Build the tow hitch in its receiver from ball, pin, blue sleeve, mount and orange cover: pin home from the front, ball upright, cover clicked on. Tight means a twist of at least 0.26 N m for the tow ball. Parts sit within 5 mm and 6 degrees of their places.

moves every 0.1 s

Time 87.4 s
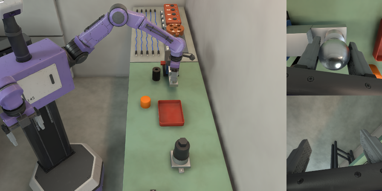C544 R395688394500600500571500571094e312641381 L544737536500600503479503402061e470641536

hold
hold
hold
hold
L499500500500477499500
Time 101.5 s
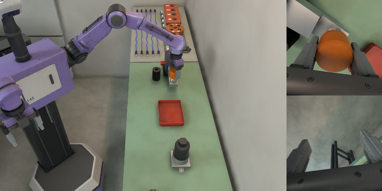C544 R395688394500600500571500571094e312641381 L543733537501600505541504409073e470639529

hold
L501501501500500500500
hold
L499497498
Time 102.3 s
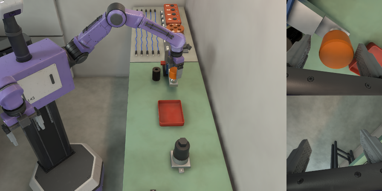C544 R395688394500600500571500571094e312641381 L544730538501600505541504409085e468638529

L499452500
L499453499500500500503
L500460500
L500471500
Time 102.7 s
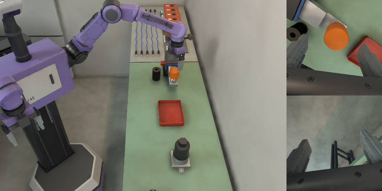C544 R395688394500600500571500571094e312641381 L544714537501600505541504409094e464633530

L500483500
hold
hold
hold
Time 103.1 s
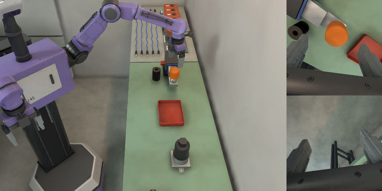C544 R395688394500600500571500571094e312641381 L544711537501600505541504409094e463632530

hold
hold
hold
hold
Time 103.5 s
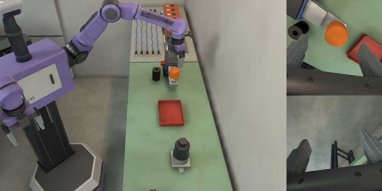C544 R395688394500600500571500571094e312641381 L544711537501600505541504409094e463632530

hold
hold
hold
hold
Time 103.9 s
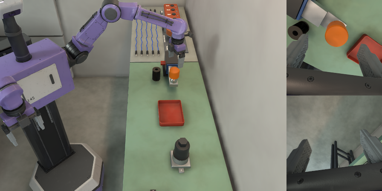C544 R395688394500600500571500571094e312641381 L544711537501600505541504409094e463632530

done
